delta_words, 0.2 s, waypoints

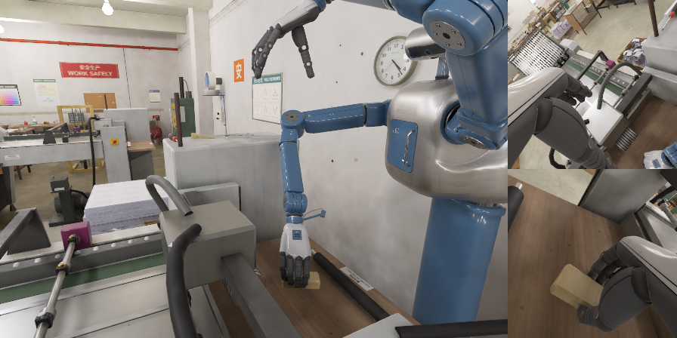R 172 666 889, 0 100 2, -7 2 -100, 54, tips 21 29 176, 29 104 178, 6 104 178, -18 104 173, -39 102 155. L 95 -62 897, 0 100 0, 100 0 4, 136, tips 21 16 175, 30 -148 177, 6 -149 178, -18 -150 173, -40 -147 146. Camera 1725, 0 27 96, 100 1 0

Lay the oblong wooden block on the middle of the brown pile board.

R down 38 near 1 tipaway 0 close 15t499522495i500489498m500493499r500498500l500500500 L away 2 tipaway 0
